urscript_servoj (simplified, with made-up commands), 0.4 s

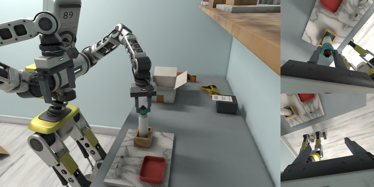R joints 10 127 21 112 -43 101 -150, 283 -325 374, 0 0 -100, 0 -100 0, 110. L joints 125 -7 -130 69 -38 70 167, 471 -47 189, 0 0 -100, -92 -39 0, 41. Torso joints 373. Base. Camera 713 -821 632, -28 87 -41, 95 30 -2
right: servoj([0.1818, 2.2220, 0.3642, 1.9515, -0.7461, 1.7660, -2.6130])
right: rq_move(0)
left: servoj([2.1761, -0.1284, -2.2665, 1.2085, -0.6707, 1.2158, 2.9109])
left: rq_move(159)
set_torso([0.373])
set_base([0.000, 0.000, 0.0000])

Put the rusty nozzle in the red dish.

right: servoj([0.1840, 2.2215, 0.3638, 1.9530, -0.7460, 1.7663, -2.6120])
left: servoj([2.2109, -0.1174, -2.2439, 1.1938, -0.6559, 1.2664, 2.8998])
left: rq_move(252)
